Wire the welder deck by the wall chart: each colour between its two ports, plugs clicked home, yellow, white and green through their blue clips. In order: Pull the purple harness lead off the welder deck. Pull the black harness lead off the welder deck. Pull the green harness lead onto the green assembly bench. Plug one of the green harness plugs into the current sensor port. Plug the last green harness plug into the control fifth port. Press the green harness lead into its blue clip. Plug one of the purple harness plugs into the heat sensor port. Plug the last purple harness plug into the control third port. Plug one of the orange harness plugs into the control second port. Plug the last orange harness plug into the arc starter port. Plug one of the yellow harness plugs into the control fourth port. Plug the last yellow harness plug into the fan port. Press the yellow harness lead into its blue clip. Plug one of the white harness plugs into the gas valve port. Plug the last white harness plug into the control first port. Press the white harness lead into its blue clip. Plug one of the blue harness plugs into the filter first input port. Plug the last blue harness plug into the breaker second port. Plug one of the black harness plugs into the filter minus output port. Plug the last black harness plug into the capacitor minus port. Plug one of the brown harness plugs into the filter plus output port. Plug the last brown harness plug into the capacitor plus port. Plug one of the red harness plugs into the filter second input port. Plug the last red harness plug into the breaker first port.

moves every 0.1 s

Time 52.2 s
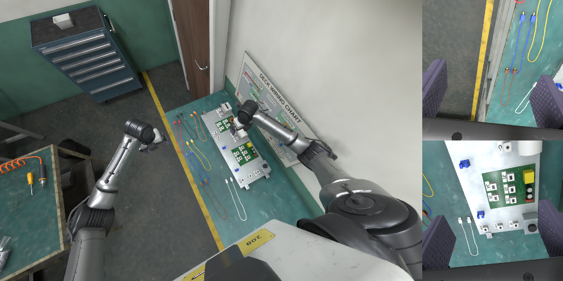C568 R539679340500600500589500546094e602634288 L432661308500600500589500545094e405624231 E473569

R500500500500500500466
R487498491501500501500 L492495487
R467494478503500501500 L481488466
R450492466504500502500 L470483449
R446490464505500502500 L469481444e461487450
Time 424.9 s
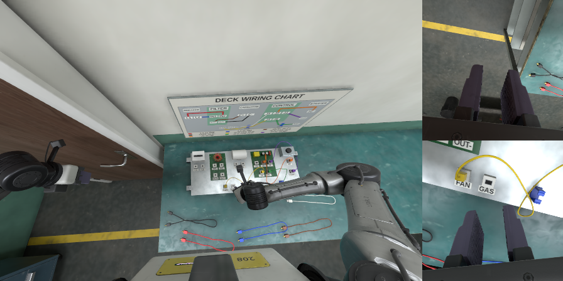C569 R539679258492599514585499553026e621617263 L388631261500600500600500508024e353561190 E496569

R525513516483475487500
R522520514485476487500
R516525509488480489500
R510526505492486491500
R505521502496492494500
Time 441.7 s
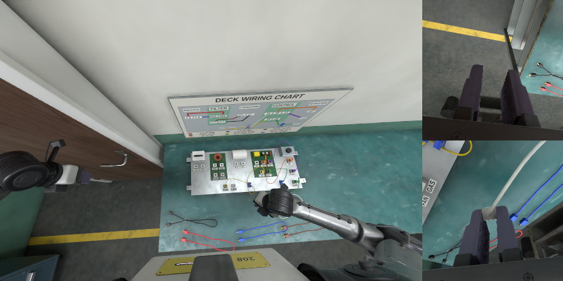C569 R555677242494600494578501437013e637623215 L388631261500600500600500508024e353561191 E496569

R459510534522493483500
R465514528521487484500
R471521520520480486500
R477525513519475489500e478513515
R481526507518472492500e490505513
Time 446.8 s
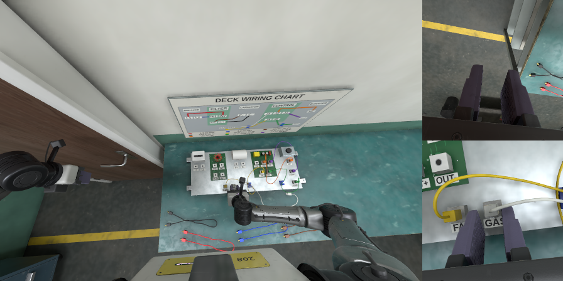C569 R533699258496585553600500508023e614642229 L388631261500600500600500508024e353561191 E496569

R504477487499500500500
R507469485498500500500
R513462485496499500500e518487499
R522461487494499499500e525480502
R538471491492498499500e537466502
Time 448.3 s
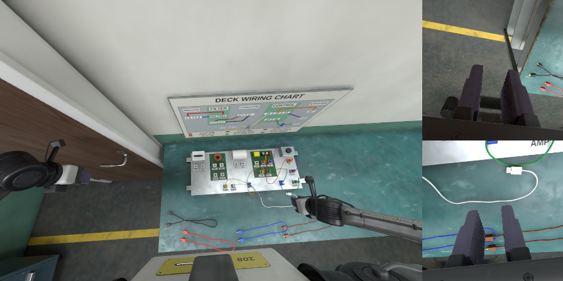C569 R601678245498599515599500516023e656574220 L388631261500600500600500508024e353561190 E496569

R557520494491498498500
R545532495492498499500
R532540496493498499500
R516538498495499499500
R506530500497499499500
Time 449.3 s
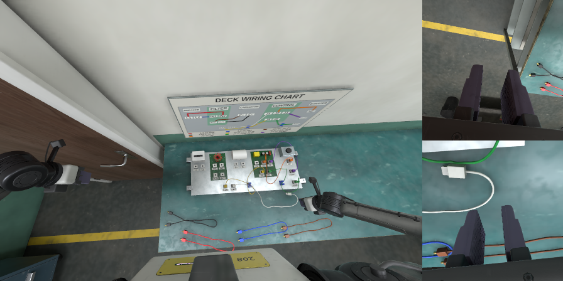C569 R622698243500600501598500520023e655580221 L388631261500600500600500508024e353561191 E496569

R500515504499505500500
R499521507500506500500
R498522507500506500500
R499520505500506500500
R499516503500505499500
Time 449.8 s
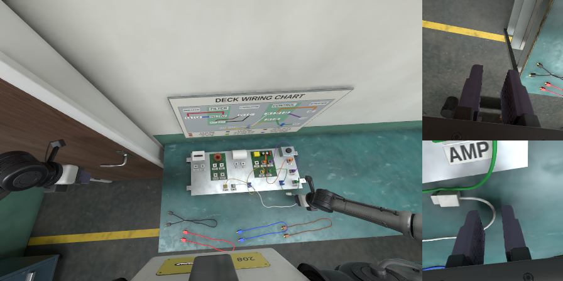C569 R622709246500600500600500509023e653590223 L388631261500600500600500508024e353561191 E496569

R500513501500503499500
R500510500500501500500
R500506500
hold
R500501500
hold
R500501500500500500477
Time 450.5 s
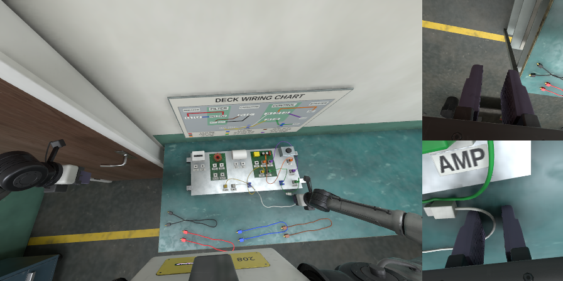C569 R622712246500600500600500507023e652593223 L388631261500600500600500508024e353561191 E496569

hold
hold
hold
hold
hold
hold
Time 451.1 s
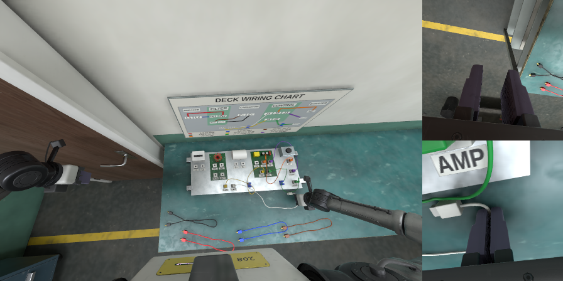C569 R622712246500600500600500507002e652593223 L388631261500600500600500508024e353561191 E496569

hold
hold
hold
R500498498500498500500
R502496496500494500500
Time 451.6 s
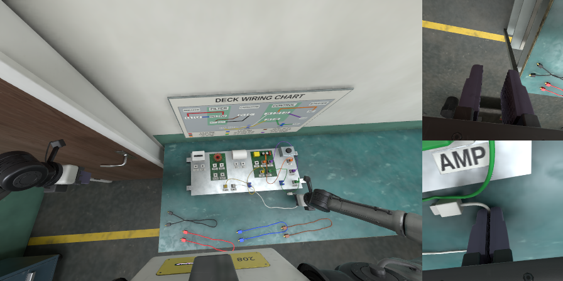C569 R622711246500600500600500509001e652593223 L388631261500600500600500508024e353561191 E496569

R505496492500487500500
R508498488500480500500
R509499485500476500500
R509500484500474500500
R508501485500474500500
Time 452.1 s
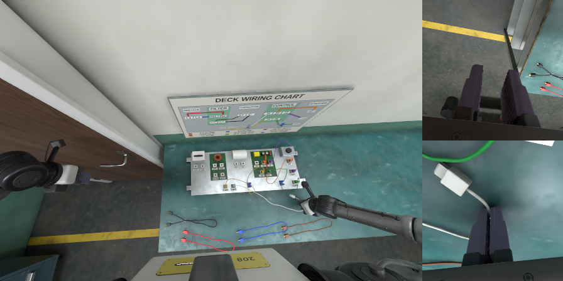C569 R626711239500600500589500546001e653590222 L388631261500600500600500508024e353561191 E496569

R506501486500476500500
R505501490500481500500
R504502493500487500500
R502502497500493500500
hold
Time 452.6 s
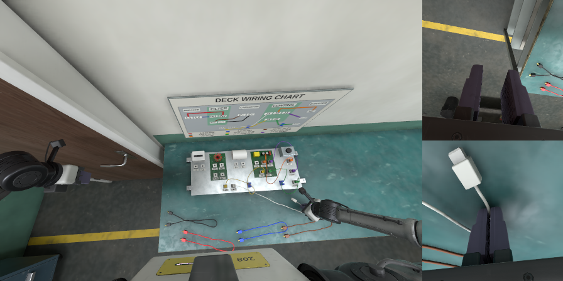C569 R628711235500600500574500567001e654589221 L388631261500600500600500508024e353561191 E496569

hold
R500500500
hold
hold
R500500500500500500513
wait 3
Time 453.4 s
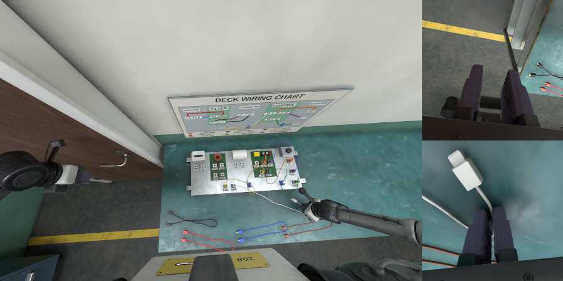C569 R628711235500600500574500567008e654589221 L388631261500600500600500508024e353561191 E496569

hold
hold
hold
hold
R500495500500500500514
R500489500
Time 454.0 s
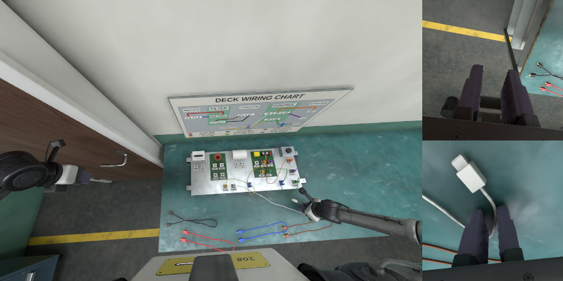C569 R628710235500600500574500567014e654588221 L388631261500600500600500508024e353561191 E496569

R501482500
R500478500499502499500
R500481500496512497500
R498487501492524495500
R497491501488533494500
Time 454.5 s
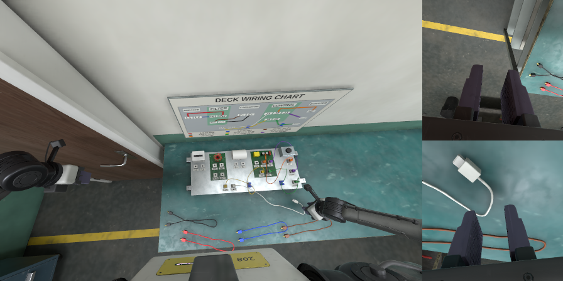C569 R628701235504600492587500548028e655581221 L388631261500600500600500508024e353561191 E496569

R497491501486537494500
R498490502485538496500
R498489502485539498500
R497489503485539500500
R498490503484538502500
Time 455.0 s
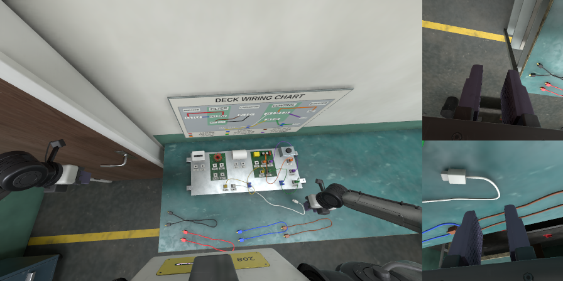C569 R626696236494593465598499481028e655581222 L388631261500600500600500508024e353561191 E496569

R498491504485538505500
R498491505486539507500
R499490506487539509500
R499491506488539511500
R499492507490539512500
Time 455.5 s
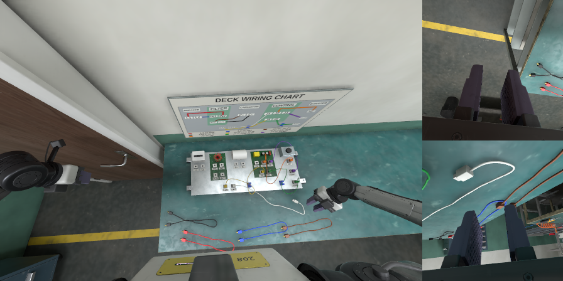C569 R626692239458582460569500427028e655581222 L388631261500600500600500508024e353561191 E496569

R498495507492539513500
R498500507494539514500
R499506505496537514500
R499506503498527511500
R500504502500516506500e499509491
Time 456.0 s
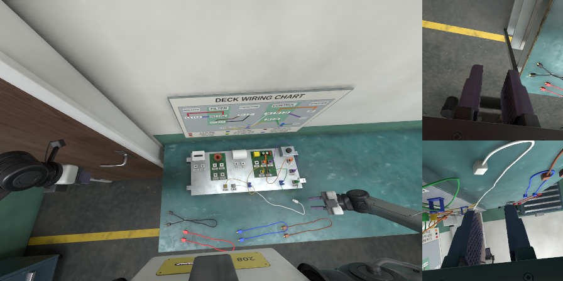C569 R625692242423564492510500400028e655585220 L388631261500600500600500508024e353561191 E496569

R499502502500510504500e499509486
R500502499500508503500e499510482
R500502499500508503500e499510482
R500503500500509503500e498510482
R500502500500509504500e497510482
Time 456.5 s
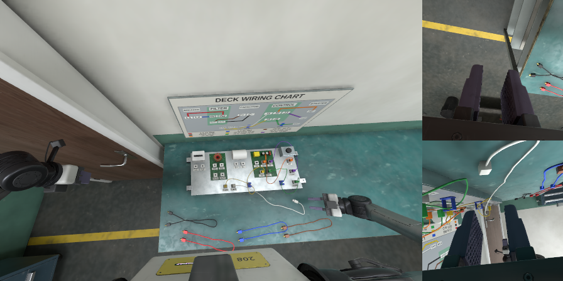C569 R625693242420560503496500400028e654589212 L388631261500600500600500508024e353561191 E496569

R500502500501509504500e496511480
R500504500501512505500e494515474
R501504500501514505500e493516472
R501503499
R501500500500503501500
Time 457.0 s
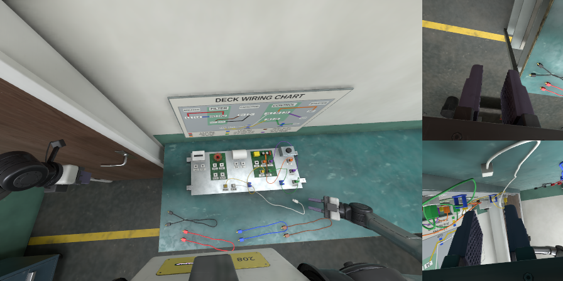C569 R626695241418554519477500403028e652596201 L388631261500600500600500508024e353561191 E496569

hold
R500500500
R497502500
R491506503e496510494
R484512505501499500500e492519490
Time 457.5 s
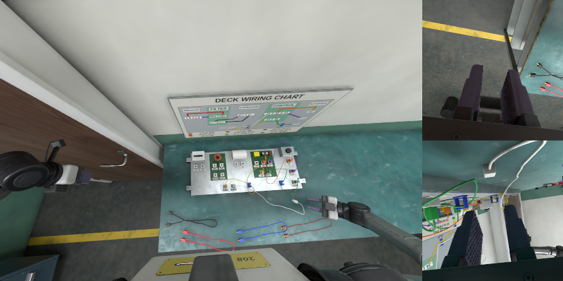C569 R624696242418553519477500403028e651597200 L388631261500600500600500508024e353561191 E496569

R480520504501498500500e486529487
R482524504e483533488
R487522503500499500500e483531491
R492518502500499500500e485526494
R497514502e489518497
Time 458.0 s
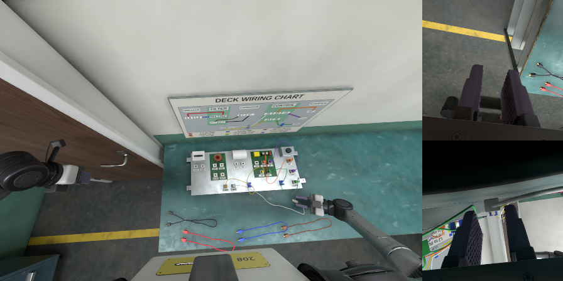C569 R617707244417553517480500402028e643612195 L388631261500600500600500508024e353561191 E496569

R499511500e492514498
Re496507499
hold
hold
R500503499500500499471
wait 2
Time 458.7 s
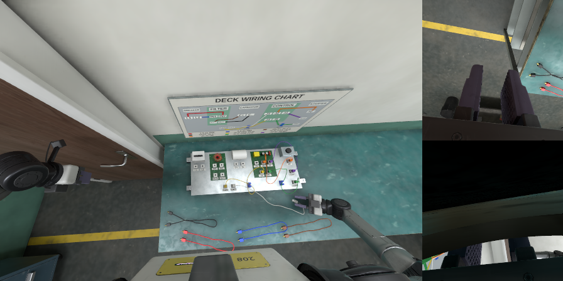C569 R616708244417552517480500402029e641615194 L388631261500600500600500508024e353561191 E496569

hold
hold
hold
hold
hold
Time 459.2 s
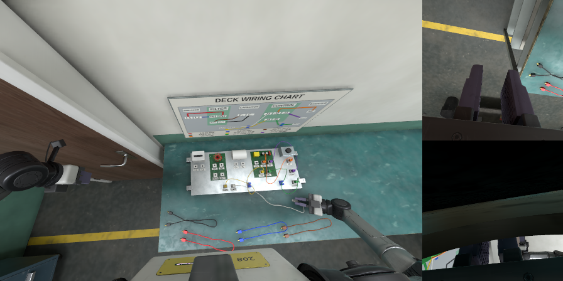C569 R617708244417552517480500402013e641615194 L388631261500600500600500508024e353561191 E496569

R498496500500494499500
R496488501500487499500
R494476502500479499500
R492467501500473499500
R487461500500469498500
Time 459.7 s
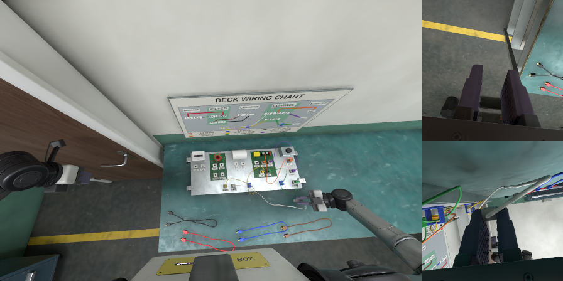C569 R614700244416554495507500400013e647607200 L388631261500600500600500508024e353561191 E496569

R483459500500467497500
R479456499501466495500
R476455500503466494500
R471455504506468491500
R466456510509471488500
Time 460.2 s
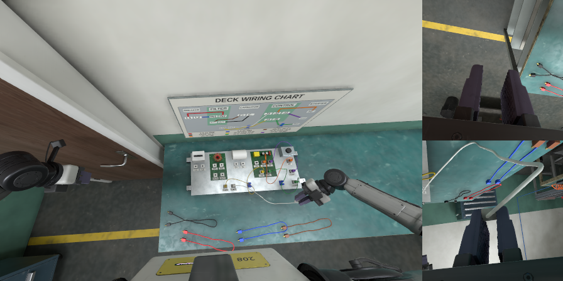C569 R601675245443566451565500424013e654589214 L388631261500600500600500508024e353561191 E496569

R463461519515477483500
R462468528521484481500
R462478535525490479500
R465487541526494479500
R469498547527497480500
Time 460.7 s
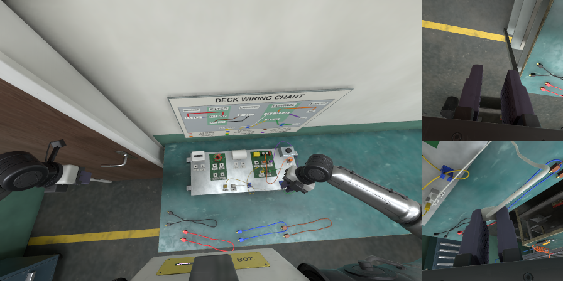C569 R584663259479593470581499441013e651596220 L388631261500600500600500508024e353561191 E496569

R475507552527497481500
R481517553526496482500
R486526551524494483500
R489533543523489485500
R490537534523482487500
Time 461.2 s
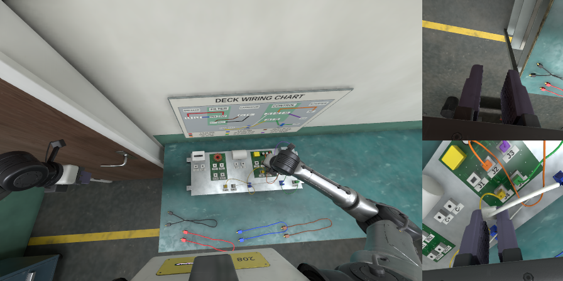C569 R573674286510598519588500452013e635623230 L388631261500600500600500508024e353561191 E496569

R491539521521475490500
R492539511519471493500
R494537505516471496500
R496535502513472497500
R498528500509478499500
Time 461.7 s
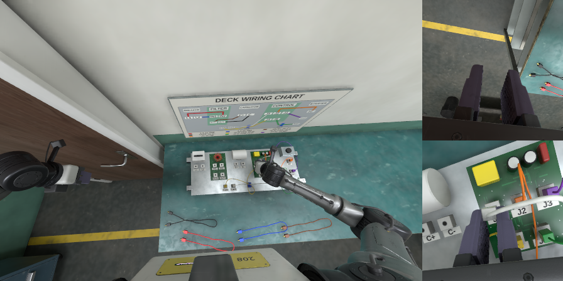C569 R568692292501586551600500497013e633627226 L388631261500600500600500508024e353561191 E496569

R499521498505485500500
R501512498502492500500
hold
R501502499
hold
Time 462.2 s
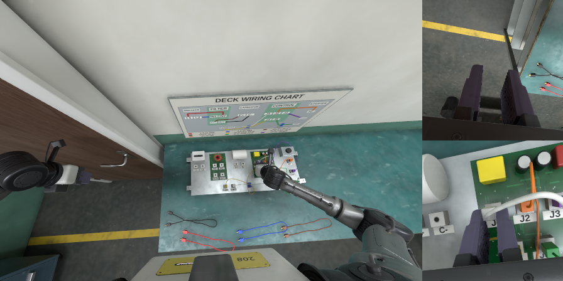C569 R568696292496584553600500507013e633627225 L388631261500600500600500508024e353561191 E496569

hold
hold
R500505500
R500510499
R500511499499499500500
R500509499
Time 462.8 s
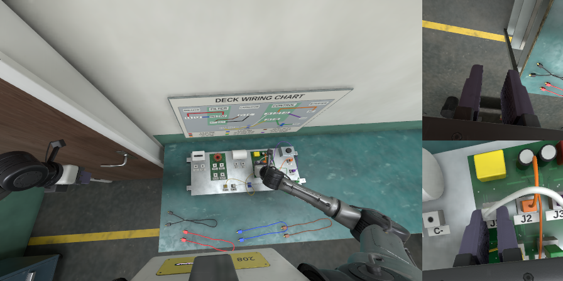C569 R568699292496585553600500508013e632628224 L388631261500600500600500508024e353561191 E496569

R500507500500500500500
R500506500
R500506500
R500506500
hold
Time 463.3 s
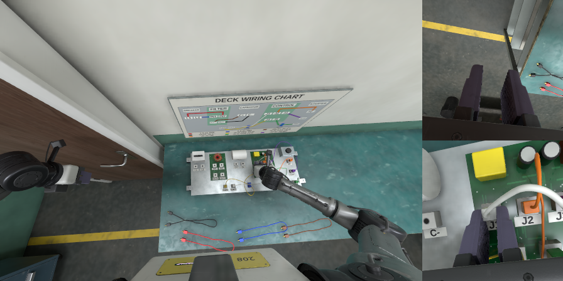C569 R568701292496585553600500508013e631629224 L388631261500600500600500508024e353561191 E496569

R500505500
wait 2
R500509500e498501504
R500512500e497503503
R500512500
R500508500
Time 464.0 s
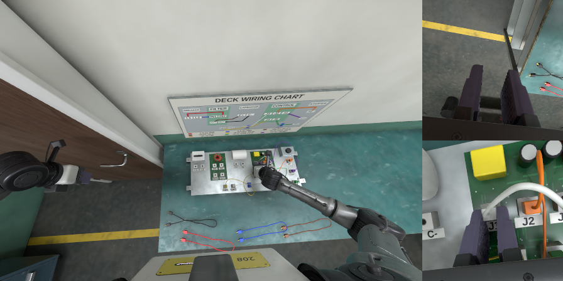C569 R568702292496584554600500508013e631629224 L388631261500600500600500508024e353561191 E496569

R500504500
R500499499
hold
R500499500
hold
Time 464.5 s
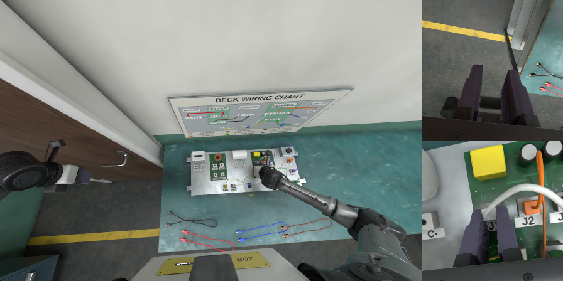C569 R568702292496585553600500508013e631629225 L388631261500600500600500508024e353561191 E496569

hold
R500498500
hold
hold
hold
hold
R500498500501500500511
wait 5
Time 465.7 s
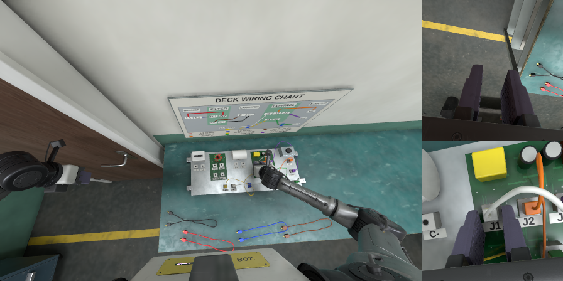C569 R568702292496585553600500508023e631629225 L388631261500600500600500508024e353561191 E496569

hold
hold
R500497497
R501491493
R501482489499500500500
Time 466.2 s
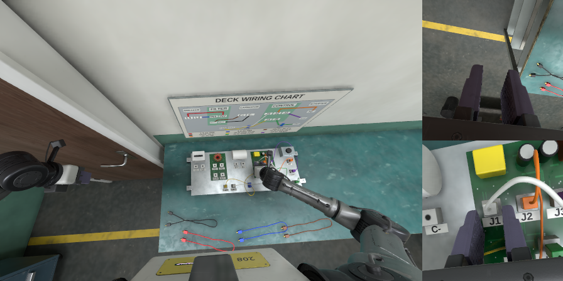C569 R569699290496585553600500508024e632628224 L388631261500600500600500508024e353561191 E496569

R501474484498500500500
R501466481497501500500
R502461479495502499500
R503458476490503499500e517475505
R503456471483504500500
